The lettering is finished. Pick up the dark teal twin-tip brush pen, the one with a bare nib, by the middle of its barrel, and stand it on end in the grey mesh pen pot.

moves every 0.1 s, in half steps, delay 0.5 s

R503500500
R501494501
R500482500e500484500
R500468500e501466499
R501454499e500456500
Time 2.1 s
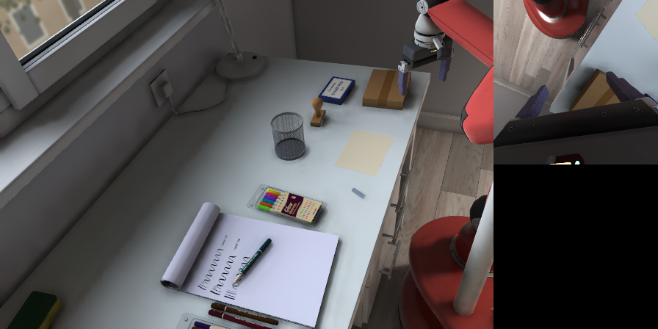C543 R589677495501600500405500467110e632654429

R503446500e497456503
R503448500e497456503
R503456500e500458500
R501460499e500458500
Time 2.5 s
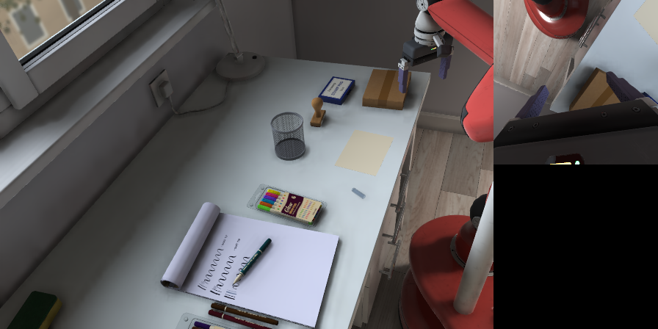C543 R589673495501600500405501467110e632651429

R501458499e500458500
R503458500e500458500
R501464501e501458499
R501476501e504464496
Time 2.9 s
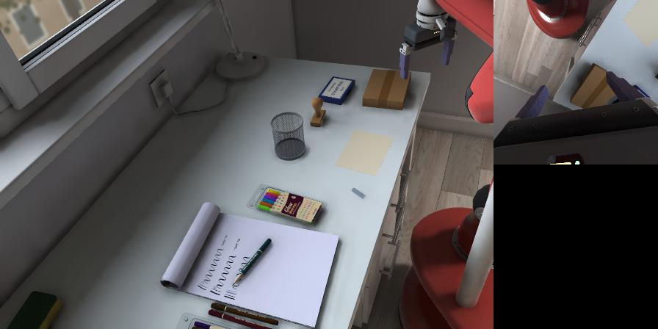C543 R589662495501600500405501467110e632641430

hold
hold
hold
hold
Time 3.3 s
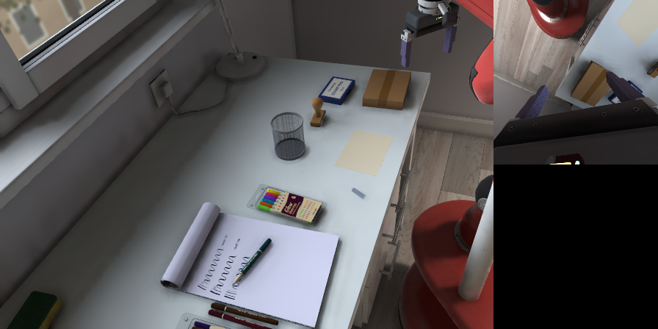C543 R589655495501600500405501467110e632635429

hold
R479502478497506503496
R456506454494512503491
R438510434493516505500
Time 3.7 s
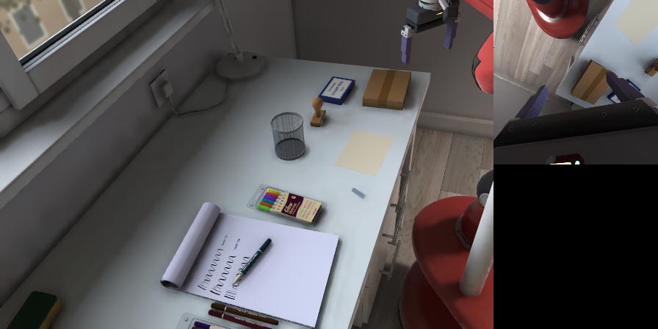C543 R589653495501600500405501467110e633630429

R426512426490518507494
R422512420489518509500
R420512418489518506495
R420512418489520506500
R420512421489520506494
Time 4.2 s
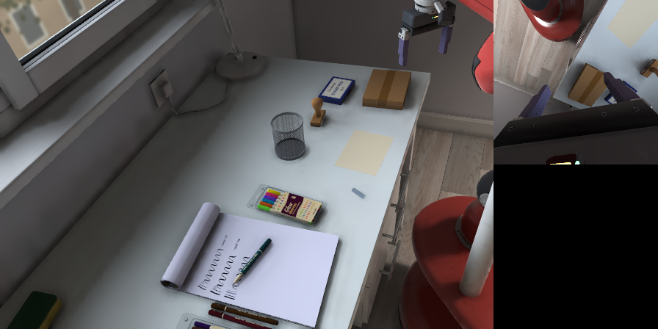C543 R582654488499600497404499473101e633630427

R420512421488520508500
R419512420488520508495
R419512420487520505500
R419510420487518505494
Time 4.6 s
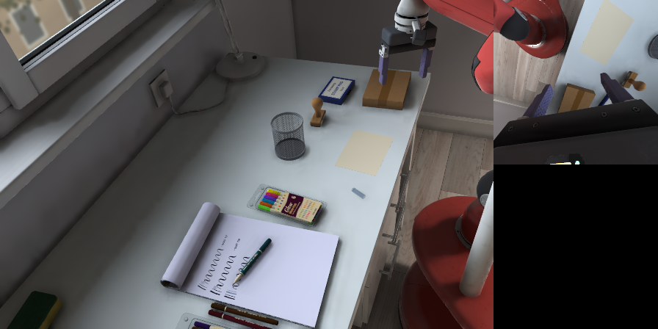C543 R567656473494599492401493485090e633630426

R419510422486518506500
R420510421486520506495
R420512421486520503500
R419512420486518503494
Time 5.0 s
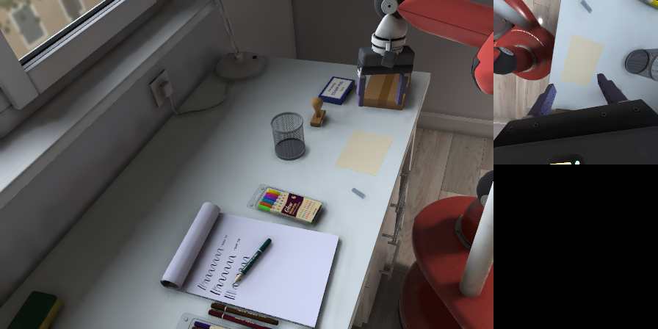C543 R547660454488598484401488503079e629630429

R418512421486518503500
R418512421486518503495
R418514421486520503500
R419514420485520505496
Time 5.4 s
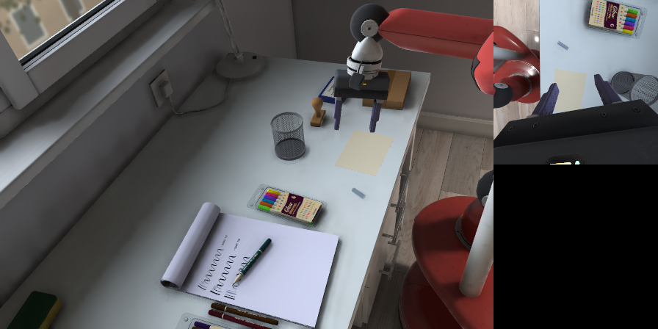C543 R530662437483596477403487518068e621630435

R420514421485518505500
R419514422486518503500
R418514421485518502500
R419516420485518502500
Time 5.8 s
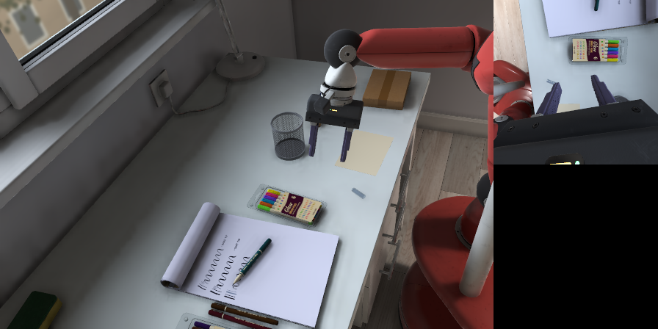C543 R512666420478593471406488532057e608632443

R420518421485518502500
R421520424485516502500
R432518435487514502500
R446516450490512502500
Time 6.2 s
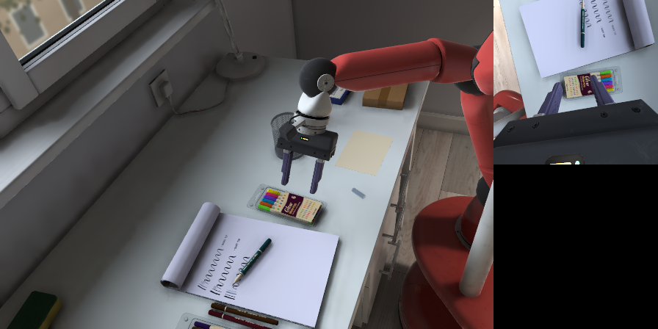C543 R497668405473590465411491545053e596635445

R466508469493508502500
R484506485
R494502495
R499498499499500501500
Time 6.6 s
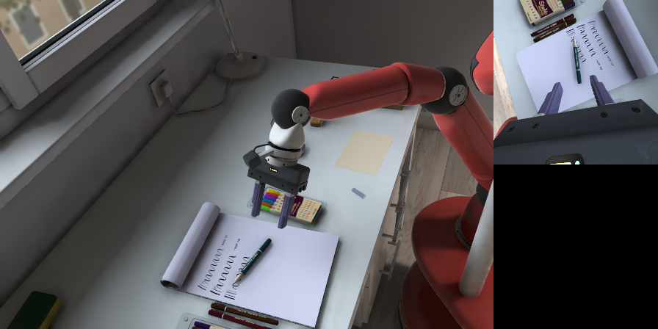C543 R480672388468585459417497556053e578644441

R500498500
hold
hold
hold
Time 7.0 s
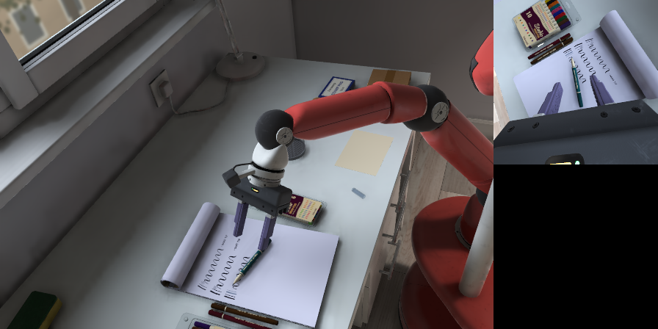C543 R471675380466583456421500561053e570649437

hold
R504498501
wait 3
R503514497508500494491
R502530491515500487478
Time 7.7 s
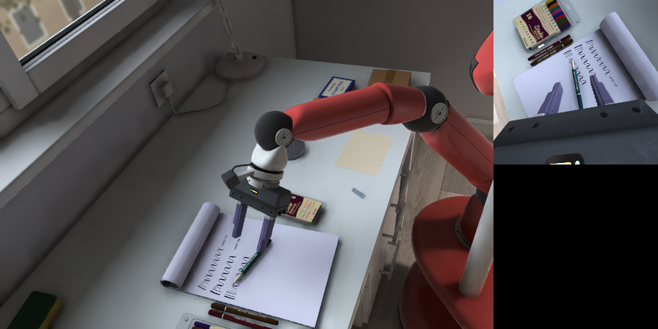C543 R471675380466583456421500561053e570649437

R500546489522500482500
R500548492525500482500
R500542492522500485500
R501530496517500488500
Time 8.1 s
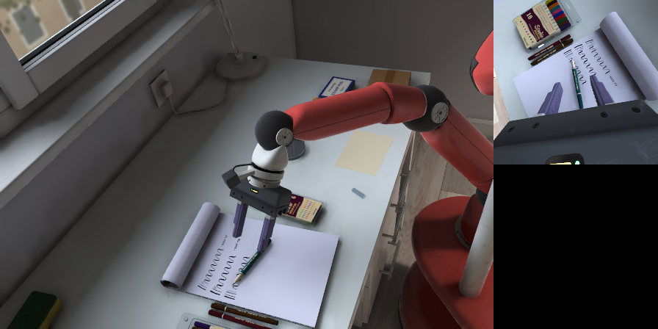C543 R471676380467584458421500561046e569650436

R501520499
R500512500
R501504501
hold
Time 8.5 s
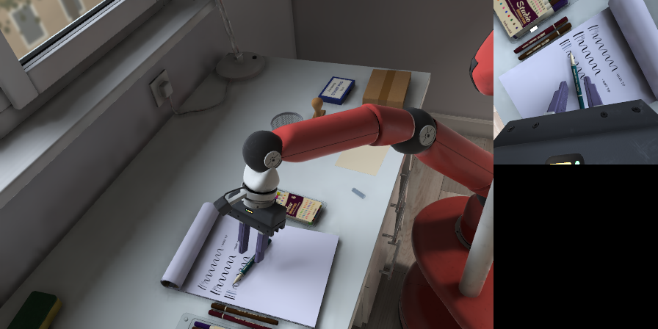C543 R471685377477593470421500561031e562656429

hold
R503500500500500500469
hold
hold
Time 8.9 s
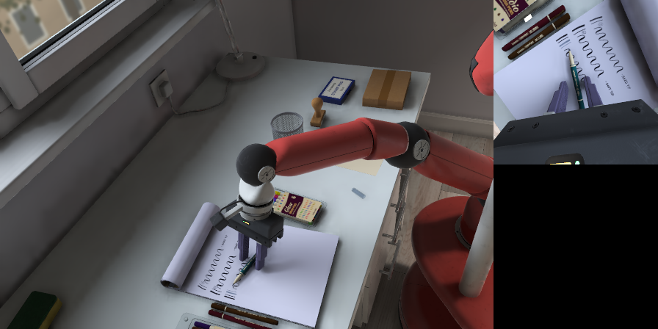C543 R470689377481595475421500561031e558661424

R501498501
hold
hold
hold
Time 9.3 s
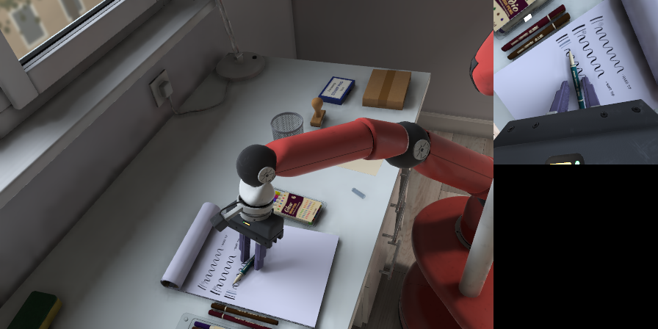C543 R471689377481595475421500561011e558661424

R516488501500492500500
R531478502501482499500
R545476504503474500500
R555484502501470499500
R561488502500468500500
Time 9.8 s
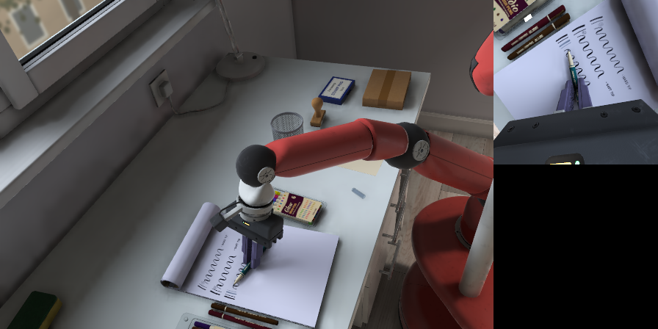C543 R470689377481595475421500561010e558661423

R561496502500466500500
R559504501499466499500
R557512501499468499500
R544514503499474499500
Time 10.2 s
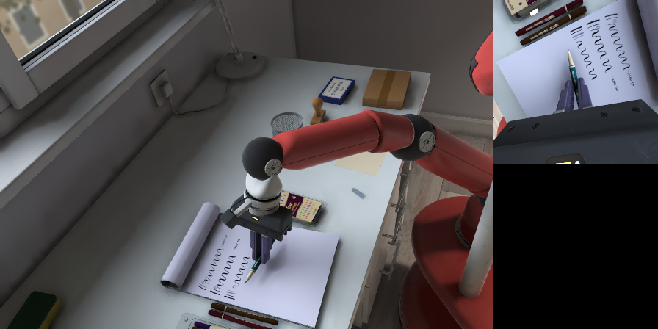C543 R479685377486595474412500547010e563655427

R531514502500480500500
R518514501500488500500e502498515
R513508501e498500511
R504504504e496502504
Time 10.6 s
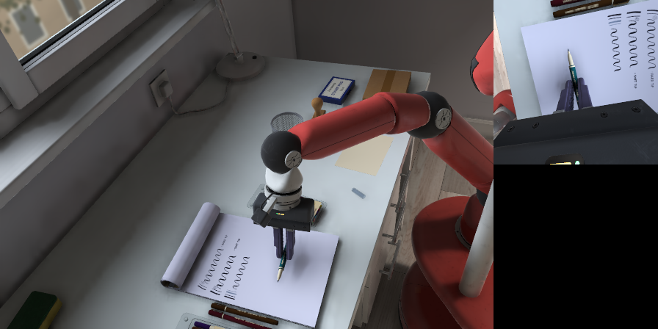C543 R490686377492595471403500526010e570649432

Re496504499
hold
hold
R503498500500500500515
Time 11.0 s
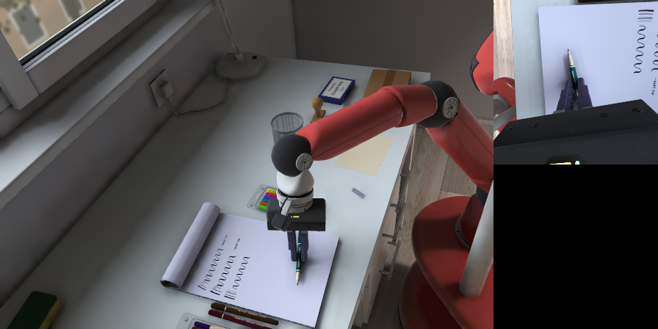C543 R496689377496595470401500514010e574646437

hold
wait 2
R500498500501500501500
R500496500514500499500
R501492499528500496500
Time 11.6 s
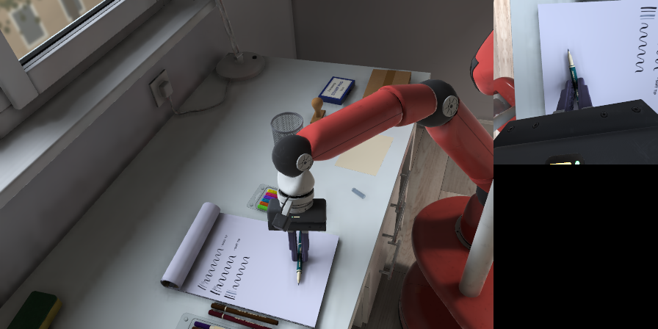C543 R496689377496595470401500514020e574646437

R501494496537500493500
R501500496538500494500
R503502497537500496500
R503498497538500497500
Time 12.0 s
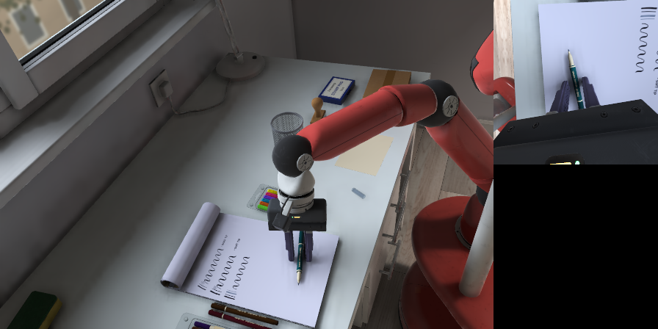C543 R496689377496596471401500514025e574646435

R501500499539500496500
R503506497535500494500
R504506498522500496500
hold
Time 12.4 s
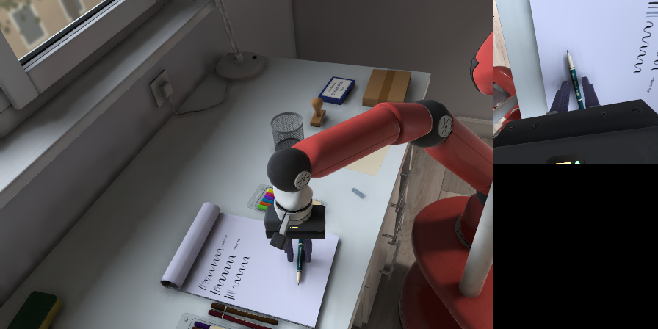C543 R496688376500600497401500514025e567653422

R503500506
hold
R501500501500500500475
R501500501
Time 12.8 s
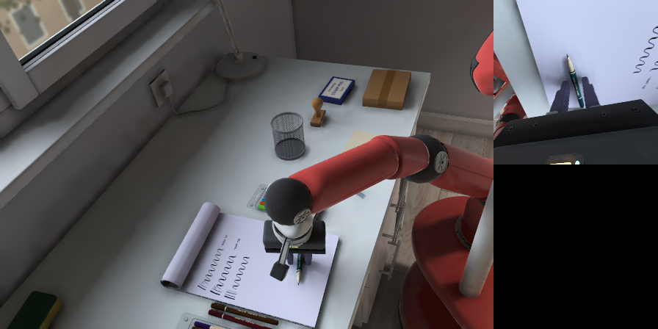C543 R495689375503597522401500514025e562663407

hold
hold
hold
hold
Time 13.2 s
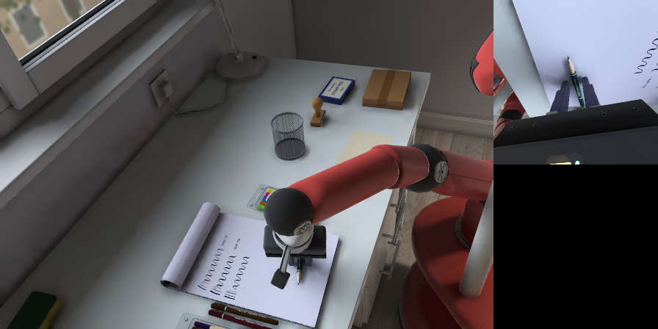C543 R496689375503597524401500514025e562663407

hold
hold
R502500504
hold
hold
R503500503
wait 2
R505474513493504505500
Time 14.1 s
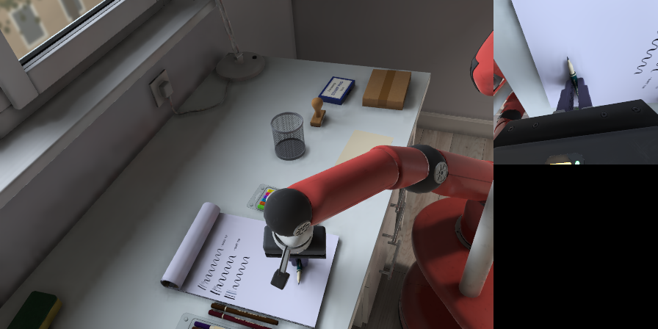C543 R496689376503597524401500514010e562663407

R505446524488508510500
R510426542479512516500
R512424555475514518500
R514424567474516519500
R514430573471516520500
R516436580470516518500
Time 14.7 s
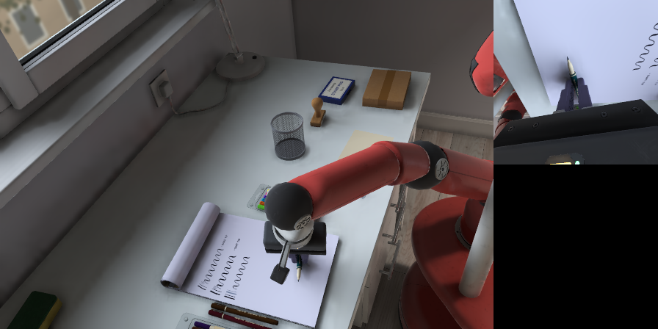C543 R496686377502598521401498516010e562662409

R517442584471516517500
R516448586471518517500
R518452587469518515500
R519454591468516514500
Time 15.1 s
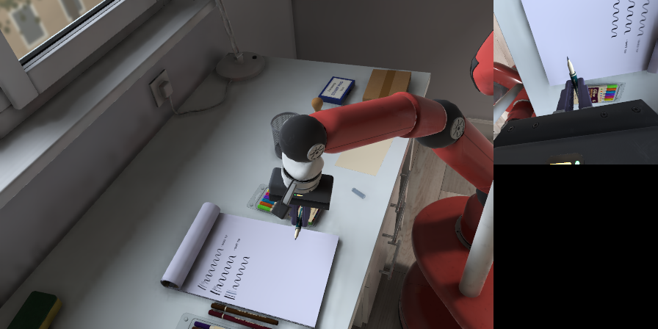C543 R498670389490599505404489527010e573648423

R518458593469514513500
R519464594468514511500
R519468594466514510500
R521472595466514510500
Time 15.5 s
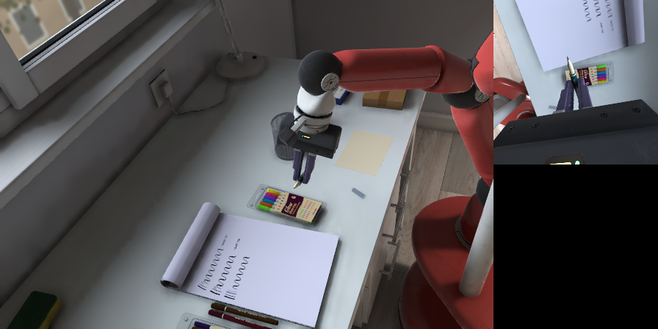C543 R501658407476596485411485542010e590637438

R519476594468514508500
R517482581472510507500
R514488565478508507500
R510494539486504503500
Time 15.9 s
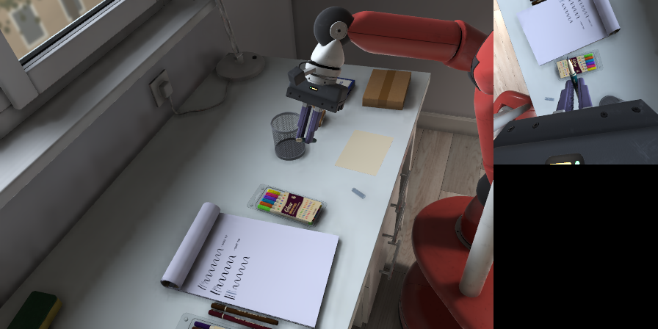C543 R506649429464586463418490557010e608632444

R506498520493502502500
R503500506
hold
R503498500500500500500
